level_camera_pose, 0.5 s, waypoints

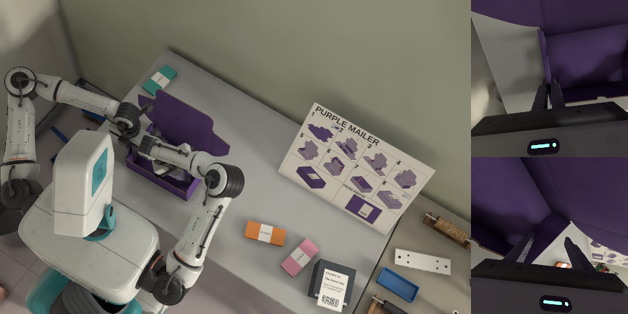R 33 1615 676, 56 82 5, 79 -56 24, 80. L -185 1641 753, 0 100 0, 87 0 -49, 9. Base. Camera 1686, 9 91 42, 100 -9 0
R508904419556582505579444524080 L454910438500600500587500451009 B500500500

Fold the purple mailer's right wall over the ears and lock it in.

R507904422552582523557446562080 L454911438499600500587501450000
